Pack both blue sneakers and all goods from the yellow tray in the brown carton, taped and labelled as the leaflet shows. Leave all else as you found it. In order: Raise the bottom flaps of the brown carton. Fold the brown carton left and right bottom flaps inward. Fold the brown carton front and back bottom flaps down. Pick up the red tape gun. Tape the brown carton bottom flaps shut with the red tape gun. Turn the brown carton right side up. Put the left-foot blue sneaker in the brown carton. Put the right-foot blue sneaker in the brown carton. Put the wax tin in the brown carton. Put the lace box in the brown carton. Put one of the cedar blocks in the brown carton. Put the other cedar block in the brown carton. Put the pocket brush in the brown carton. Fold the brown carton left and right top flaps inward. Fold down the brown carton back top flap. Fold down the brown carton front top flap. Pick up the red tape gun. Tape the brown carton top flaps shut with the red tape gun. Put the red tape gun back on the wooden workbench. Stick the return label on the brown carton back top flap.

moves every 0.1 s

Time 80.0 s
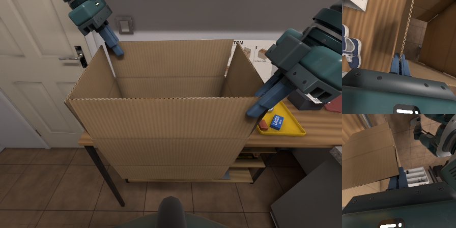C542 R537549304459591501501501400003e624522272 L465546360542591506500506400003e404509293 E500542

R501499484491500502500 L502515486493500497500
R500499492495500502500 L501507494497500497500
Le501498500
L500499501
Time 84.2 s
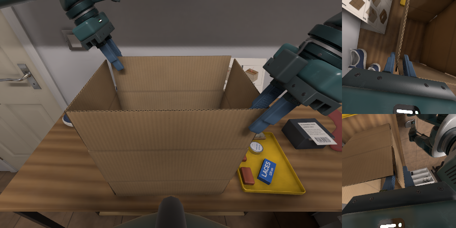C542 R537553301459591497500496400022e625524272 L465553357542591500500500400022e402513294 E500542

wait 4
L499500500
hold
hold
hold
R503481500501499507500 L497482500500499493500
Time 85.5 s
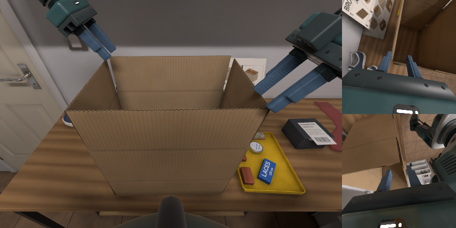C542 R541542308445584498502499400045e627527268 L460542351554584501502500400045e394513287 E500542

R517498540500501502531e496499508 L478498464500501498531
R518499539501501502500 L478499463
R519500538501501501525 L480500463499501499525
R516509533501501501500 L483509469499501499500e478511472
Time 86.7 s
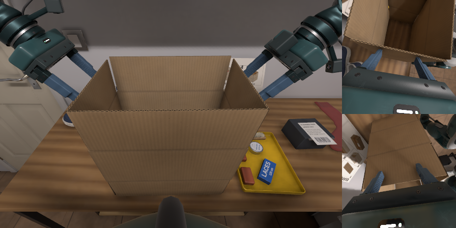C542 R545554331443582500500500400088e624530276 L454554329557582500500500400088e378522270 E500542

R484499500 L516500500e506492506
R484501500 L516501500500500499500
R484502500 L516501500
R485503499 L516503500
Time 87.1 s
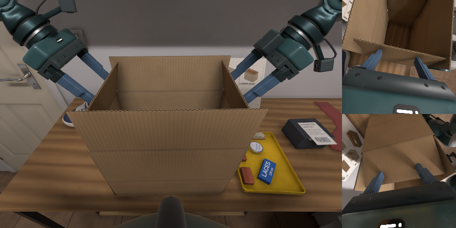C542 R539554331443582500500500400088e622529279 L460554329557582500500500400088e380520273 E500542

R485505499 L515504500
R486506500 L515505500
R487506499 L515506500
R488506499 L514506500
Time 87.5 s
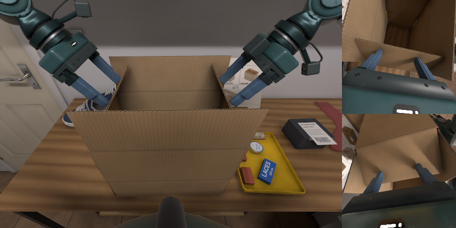C542 R533556331443582500501501400088e620529281 L466556329557582500499500400088e382519276 E500542

R488507498 L514506500
R489507498 L514507500
R490508497 L513508500
R491508497 L512508500500498500500
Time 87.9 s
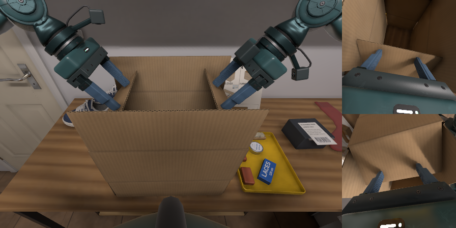C542 R529558330443582500501501400088e618530283 L472558329557582500499500400088e384519279 E500542

R493508497499500500500 L511507500
R496506498 L507505500
hold
hold
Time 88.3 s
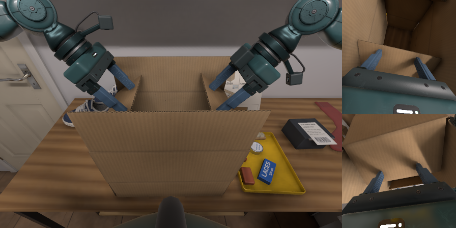C542 R527560329443582500501500400088e618530284 L474560329557582500500500400088e385519280 E500542

hold
R495506499e499498501 L505506501
R491512499 L509511501e505498505
R490515500 L511515501
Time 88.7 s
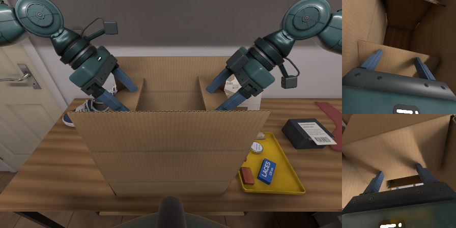C542 R525563329443582500501500400088e617530285 L476563329557582500500500400088e386519281 E500542

R490517500 L510516501
R491518500 L509518501
R492520500 L508519500
R494521500 L506521501
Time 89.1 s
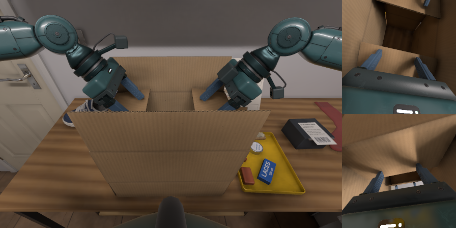C542 R522570329443582500501500400088e616532287 L480570329557582500500500400088e388521284 E500542

R495522500500500499500 L504523501500499501500
R498525500500500491500 L501525501500499509500e510495509
R502527500499500483500 L498526500500500517500e520485514
R508527500499500478500 L493526500500500522500e524481515
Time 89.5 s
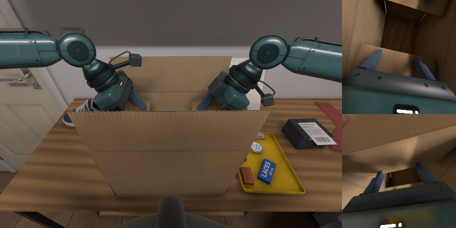C542 R522580329457590500501500400088e613532290 L480580329543590500500500400088e392519288 E500542

R514526500500500476500 L487525500500500524500e526482515
R519522500500500475500 L481522501500500525500
R520518500500500476500e479484513 L479518500500499524500
R520514500500500480500e484487509 L480514500500499520500
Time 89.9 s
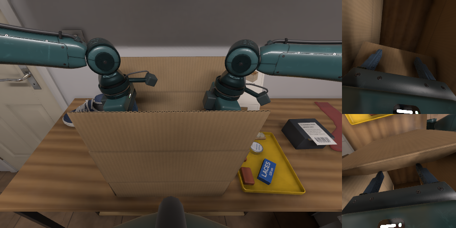C542 R530589329490600500501500400088e604527296 L472589329510600500501500400088e403512294 E500542

R519510500500500486500 L481510500500500514500
R518507500500500492500 L483507500500500507500
R516504500 L485505500
R515503500 L485503500
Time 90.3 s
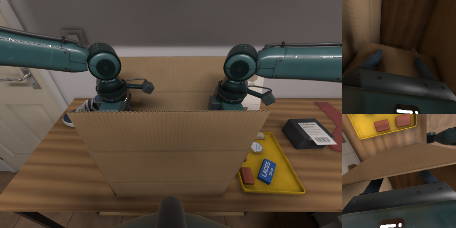C542 R537591329500600500500500400088e604525297 L465591329501600500500500400088e403511294 E500542

R513502500 L486502500
R510501500 L490501500
R506501500 L493501500
R504501500
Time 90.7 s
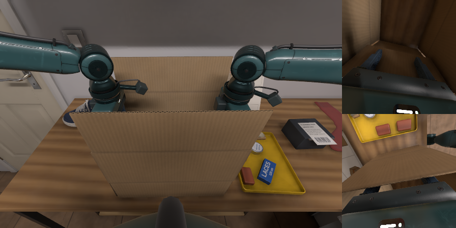C542 R540592329499600500501500400088e607526294 L462592329501600500500500400088e400512292 E500542

R502501500
R499501500 L501500501
R495500501 L506499501e508495503
R487498501 L513498500
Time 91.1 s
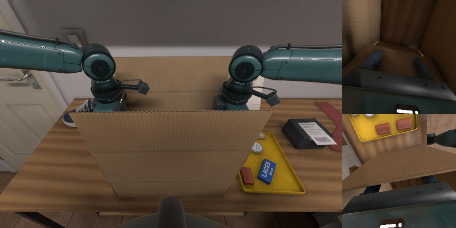C542 R538591329500600500501500400088e606526295 L464591329501600500500500400088e401512292 E500542

R481496500500500501500 L519496500
R478493500500500507500 L522493500500500494500
R476489500500500514500 L524490500500500486500
R477485500500500520500e514506491 L524486500500500479500
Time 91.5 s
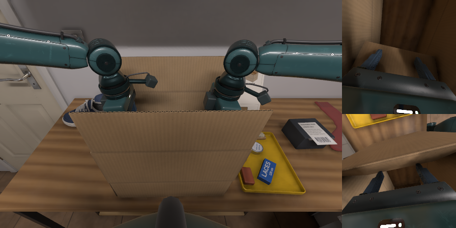C542 R528588329486599500501500400088e604527297 L473588329513599500501500400088e403512294 E500542

R478481500500500525500e520509486 L522481500500500475500
R482474501500500529500 L518474500500500471500
R486468501500500529481 L514468500500500471481
R491460500500500520500 L508460500500500480500e480507484
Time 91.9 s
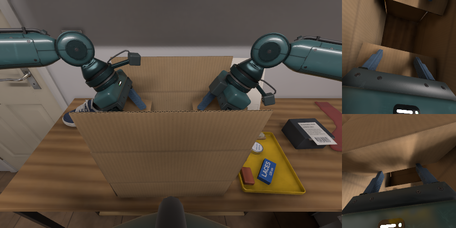C542 R521576329449586499501500400083e613532290 L480576329550586500501500400080e392520288 E500542

R494454500500500510462 L503453500500500489465e491493488
R496450500500500506500 L501449500500500494500e497487491
R496450500500500505461 L500450500500500495463e499488493
R495451499500500504500 L501451500500500496500e501488495
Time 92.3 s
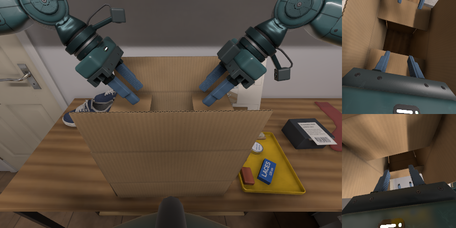C542 R520555329442581499501500400047e614527288 L481555329558581501501500400044e389516283 E500542

R494453496500500504466 L502453503500500496468e504488498
R490463484500500503500 L508463516500501497500e513489508
R486475471500500502478 L513475530500501498481e523491518
R483488461 L517489540e530496525
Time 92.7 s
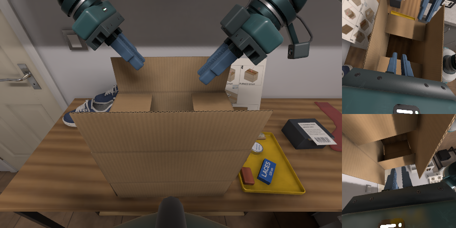C542 R515541320439579500501500400012e612521288 L484541338561579500500500400011e395511286 E500542

R483497457500500500492 L518497544500500500495e534499527
R482501455 L518501545e537501526
R482501454500500500495 L518501546500499500494e541502525
R482501454 L518502546e545504524
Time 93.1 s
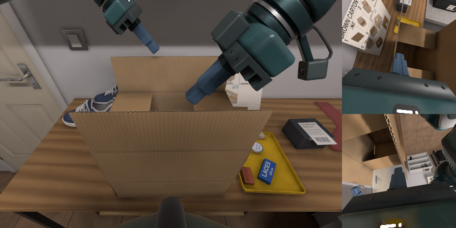C542 R507541301439579500500501400000e613517285 L492540357561579500500499400000e411511298 E500542

R483501458499499499500 L517502543501499501500
R489501474 L511502527
R496500491 L504501510
hold
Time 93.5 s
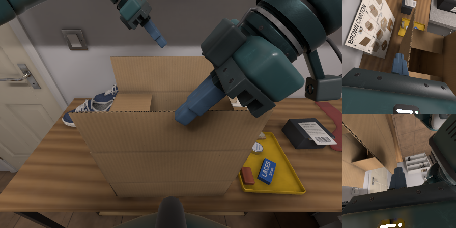C542 R504541292440580499501500400000e611513286 L496541366560580500501500400000e424513304 E500542

R500500500
R500502500 L501502501
R499512501 L504512500500500501500
R498522502500499498500e499503504 L508524498500499502500
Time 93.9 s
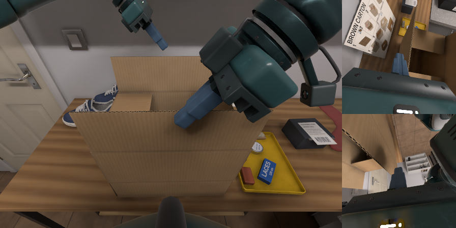C542 R503544292440580499501500400000e611514286 L497544366559580501501500400000e424513304 E500542

R497528502500498497500e497504506 L510529498500498502500
R497526503e496505506 L509526497500498502500
R498515506 L505515494
R500503509 L502503490
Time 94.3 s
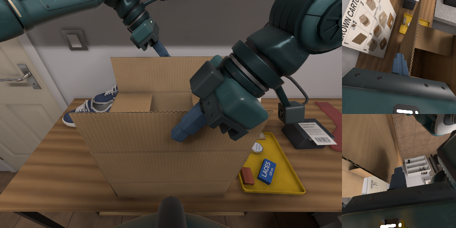C542 R502553294442581498503500400000e609516288 L500553364558582502503500400000e422516305 E500542

R500498512 L500498488
R500497514 L500497486
R499498515500500502500 L500498486500500498500
R499499516500500504500 L501498484500501496500
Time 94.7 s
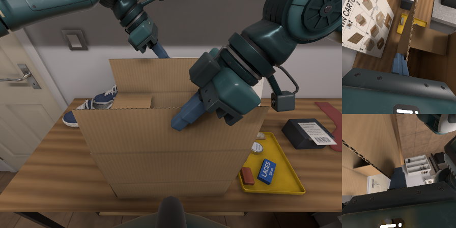C542 R502552299441580498503499400000e609518289 L500552359559581502503500400000e417515303 E500542

R500500518501500505500 L501499482500501495500e482500492
R500501521501500505500 L501501479500500494500e480500491
R499504524500501506500 L502504477499500494500e479502490
R499506526500501507500 L502507475499501494500
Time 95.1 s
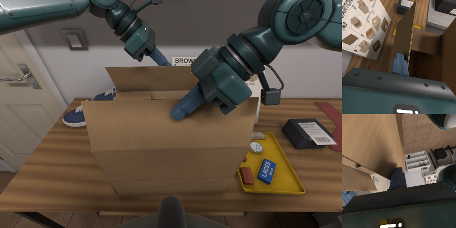C542 R502554307435576497504499400000e610522290 L500553351566575503504501400000e409516299 E500542

R500509527501501507500 L502510474499501493500
R500511526502501507500 L502513474499501493500
R499514524502502506500 L502516476
R500516522e500509502 L501518479498501498500
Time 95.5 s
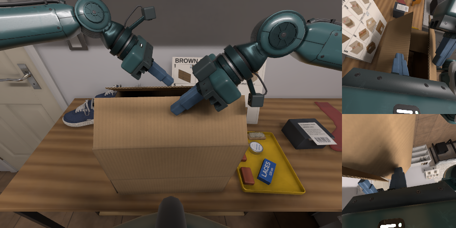C542 R501559316428570497504499400000e611530291 L501558342571570504504502400000e401520296 E500542

R500517518501501501500 L501519483
R500517516 L500519486
R500516513 L501518489
R501515511 L501517491
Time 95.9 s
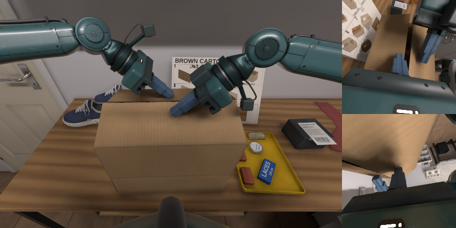C542 R501565321428569497504499400000e610533293 L501565337572569503504501400000e398522295 E500542

R501515508 L500517493e499503500
R501516506 L500516495e499502500
R500513504 L500513498
R500510502 L500510499
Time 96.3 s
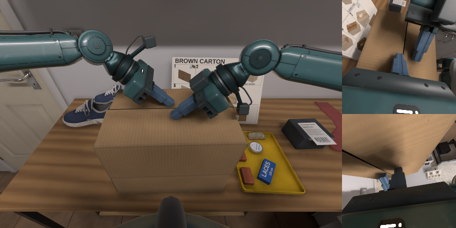C542 R501570323427569498503500400000e610536293 L501570335572569502503500400000e398524294 E500542

L499507500
hold
R500499499 L500499502
R500493497 L500493504
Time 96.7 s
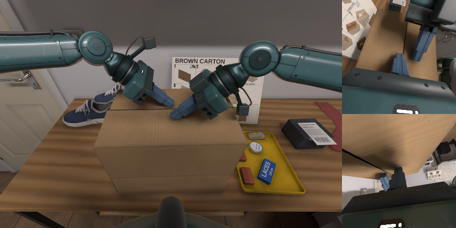C542 R501569323428569498503500400000e610536293 L501569335572569502503500400000e398524294 E500542

R500484493 L500484507
R501476488 L500477512
R501471480500500498500e503480494 L500472520500500502500e512489505
R504470472499500496500e505477491 L496470527500500503510e515486506
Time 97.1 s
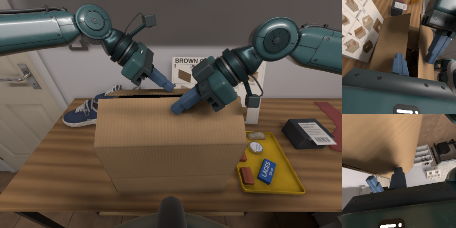C542 R502559317429570498503500400000e611530292 L501559341571571502503500400000e400521295 E500542

R521471474e515484481 L480469524500500503507e505489499
R540474480500499497513 L462469515500500502521e490492490
R554483489500499496500 L451472500e476495480
R560494495500500494524 L449476487501500502540e470497474
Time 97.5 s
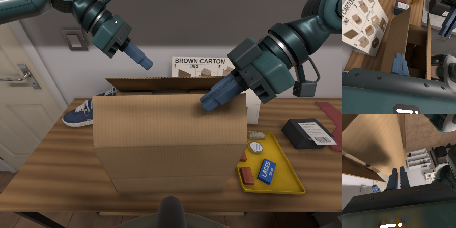C542 R520550310433574498503500400012e620527280 L484546345569572502503500400003e397517291 E500542

R562500499500500493500 L450482477500500503540e468499469
R562501500500499493518 L452486471500500502540e468502466
R562501501500499492500 L456491464500501501540e467507462
R562502501500500492512 L459495458500501501540e468510459
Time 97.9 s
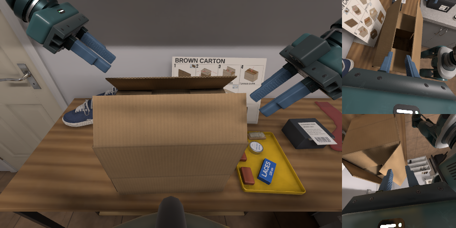C542 R546550311441581498503500400039e630531265 L465541332567574502503500400039e383518276 E500542

R563503501500500492500 L461498455500500501540
R562506500500500492506 L465499458500500500540
R558518500500500491500 L478500473499501500540
R552531501500500491500 L492500490499501500540
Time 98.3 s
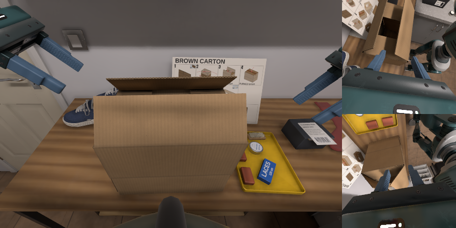C542 R571555311451587499503500400050e634535253 L453540318567574502503501400075e373525261 E500542

R546543502500500491500 L500501500499500501539
R540549502500500490500 L501501501
R536552501500500490500
R532548500500500491500
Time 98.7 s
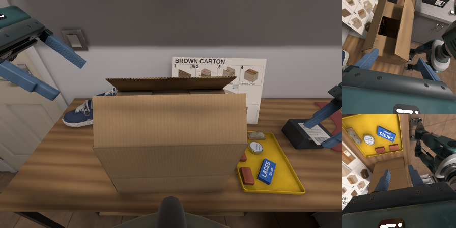C542 R588576312462593498503500400050e636539244 L453540318567574502503500400109e373525260 E500542

R520530500
R508511500
R501501500500500499500
hold
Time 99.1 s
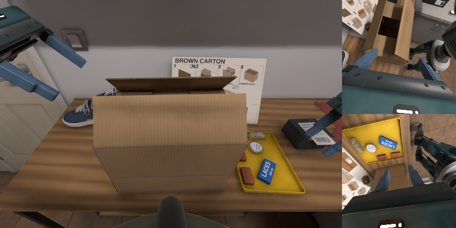C542 R591581312465594498503499400050e636540242 L453540318567574502503500400109e373525261 E500542

hold
B501498500
B502493500
L501500500 B504487500
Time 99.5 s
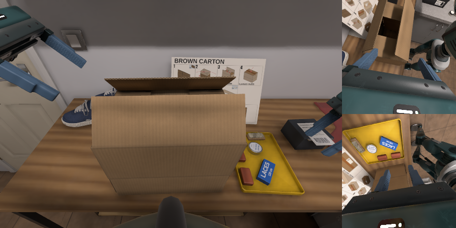C542 R591581312466594499503500400050e636540242 L453540318567574502503500400109e373525260 E500542

B507482500
B509477500
B510473500
B511469500
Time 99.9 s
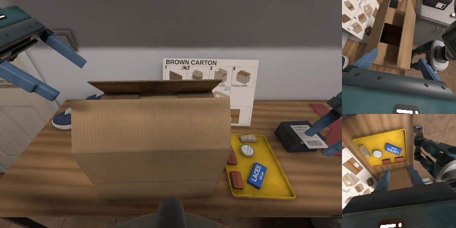C542 R591581312466594499503500400050e634540241 L453540318567574502503500400109e371525260 E500542

B512467500
B512465500
B513464500
B514463500
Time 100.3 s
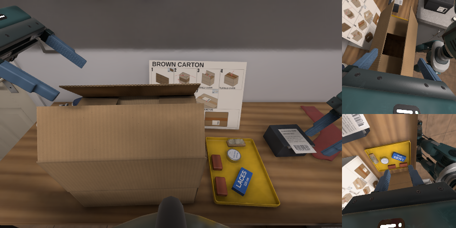C542 R591581312466594499503500400050e634540241 L453540318567574502503500400109e371525260 E500542

B514463500
B513464500
B512466500
B511469500
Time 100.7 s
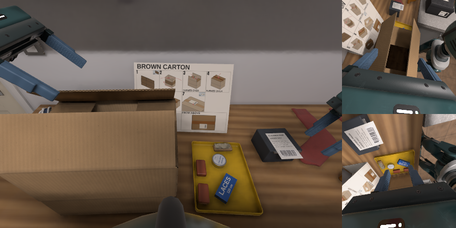C542 R591581312465594499503500400050e634540241 L453540318567575502503500400109e371524260 E500542

B510472500
B509476500
B507480500
B505485500
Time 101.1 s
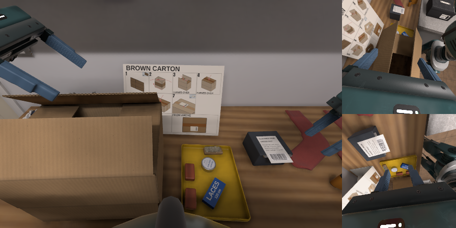C542 R591581312465594498503499400050e635540241 L453540318567575502503500400109e372524260 E500542

B504490500
hold
hold
hold
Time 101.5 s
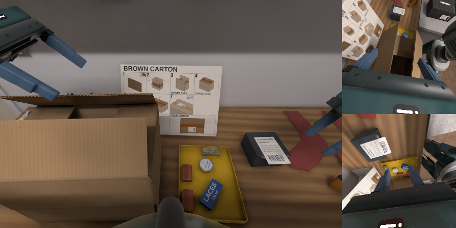C542 R591581312466594498503499400050e636540242 L453540318567574502503500400109e373524260 E500542

hold
hold
hold
hold
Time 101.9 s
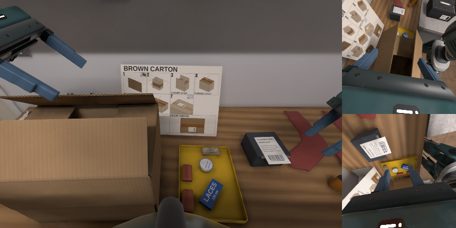C542 R591581312466594499503500400050e636540242 L453540318567574502503500400109e373525260 E500542

R526509499501499495500
R553518499501499489500
R564521497501499487500
R564521496501499487500
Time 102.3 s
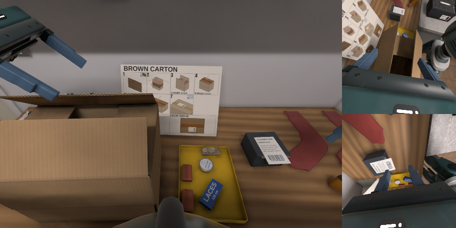C542 R612588311479598500505501400050e636540237 L453540318567574502503500400109e373525260 E500542

R564521496501498487500
R564522497501498486500
R564522496501499486500
R564521496501499486500
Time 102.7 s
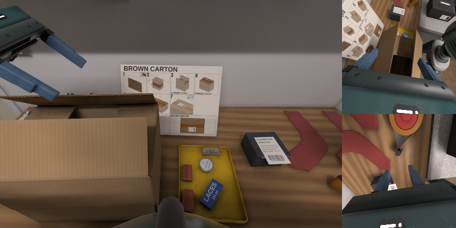C542 R639597310498600501507501400050e636540234 L453540318567574502503500400109e373525260 E500542

R564521496501499486500
R564521497501499486500
R565521497501498486500
R564520497501498487500
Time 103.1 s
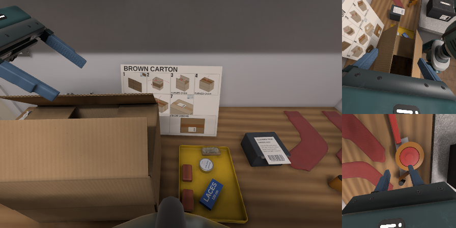C542 R666606309517599502510500400050e636540235 L453540318567574502503500400109e373525260 E500542

R564520496501499487500
R560518496501499487500
R538511498501499491500
R514504500
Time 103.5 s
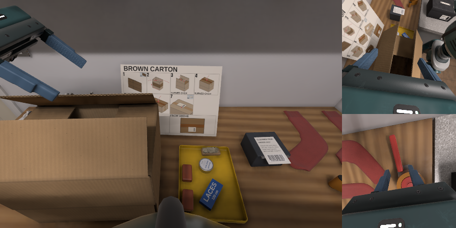C542 R685612308530595503511500401050e636542239 L453540318567574502503500400109e373525260 E500542

hold
R500500500500500499500
hold
R500503500
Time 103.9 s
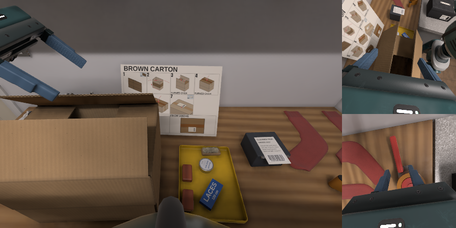C542 R686612308531595504511500401050e636542240 L453540318567574502503500400109e373525260 E500542

R499515500500499500500
R498528501500498500500
R499533501500498500500
R500531502500498500500
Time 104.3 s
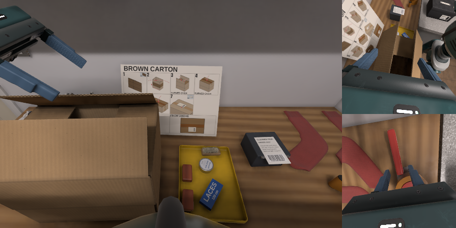C542 R685623308530595504514500401050e636543242 L453540318567574502503500400109e373525260 E500542

R504527501
R505524501
R506522501
R506519501
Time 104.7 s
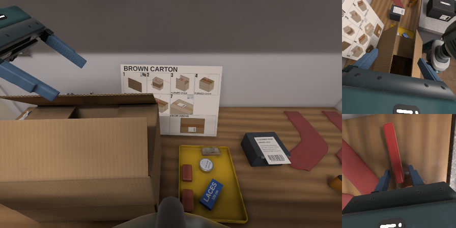C542 R687634308530595504514500401050e635547248 L453540318567574502503500400109e373524260 E500542

R504512501
hold
hold
R500499499500500500460
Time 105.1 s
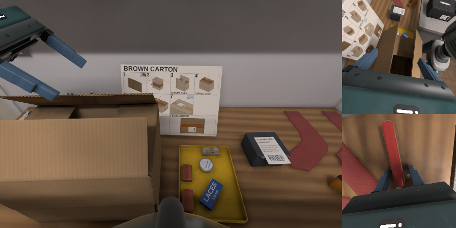C542 R688636308530595504515500401049e634548250 L453540318567574502503500400109e373524261 E500542

R500499500500500500460
R500500500500500500460
R500500500500500500464
hold
